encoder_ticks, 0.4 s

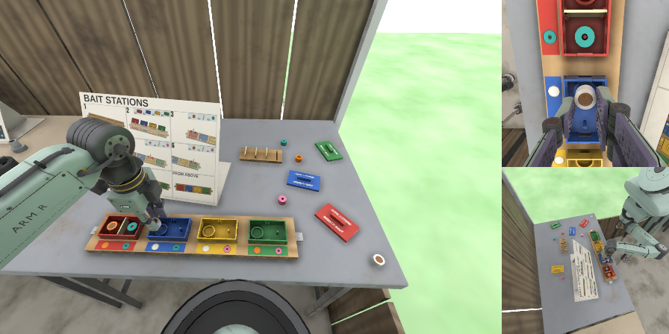R joints -97 98 74 130 -106 -97 67, 527 179 76, 0 0 -100, 98 -21 0, 24. Torso joints 612. Base. Camera 235 -14 523, 69 -12 -72, -17 -98 0
944,3163,2893,3531,839,949,2810,24,612,0,0,2048

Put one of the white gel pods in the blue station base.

947,3158,2901,3541,847,954,2798,20,612,0,0,2048
